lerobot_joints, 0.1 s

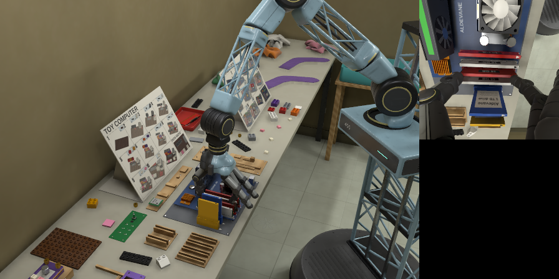R joints 27 47 32 110 -40 36 -109, 677 -21 65, -2 1 -100, -76 65 2, 93, tips 0 -64 177, 30 124 157, 0 53 178, -30 125 157. Torso joints 516. Camera 1098 1171 1015, -27 -82 -50, -95 30 1
{"j1.pos": 27.4, "j2.pos": 47.1, "j3.pos": 32.5, "j4.pos": 109.8, "j5.pos": -40.4, "j6.pos": 36.1, "j7.pos": -108.6, "grip.pos": 61, "thumb_x.pos": 0.0, "thumb_y.pos": -63.7, "thumb_z.pos": 176.5, "index_x.pos": 30.3, "index_y.pos": 124.4, "index_z.pos": 157.2, "middle_x.pos": 0.0, "middle_y.pos": 52.6, "middle_z.pos": 178.4, "ring_x.pos": -30.3, "ring_y.pos": 124.5, "ring_z.pos": 156.7, "t1.pos": 515.9}

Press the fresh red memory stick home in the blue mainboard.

{"j1.pos": 27.3, "j2.pos": 47.2, "j3.pos": 32.3, "j4.pos": 109.8, "j5.pos": -40.5, "j6.pos": 36.0, "j7.pos": -108.5, "grip.pos": 54, "thumb_x.pos": 0.0, "thumb_y.pos": -54.8, "thumb_z.pos": 176.0, "index_x.pos": 30.3, "index_y.pos": 124.3, "index_z.pos": 157.7, "middle_x.pos": 0.0, "middle_y.pos": 49.1, "middle_z.pos": 177.9, "ring_x.pos": -30.3, "ring_y.pos": 124.4, "ring_z.pos": 157.0, "t1.pos": 515.9}
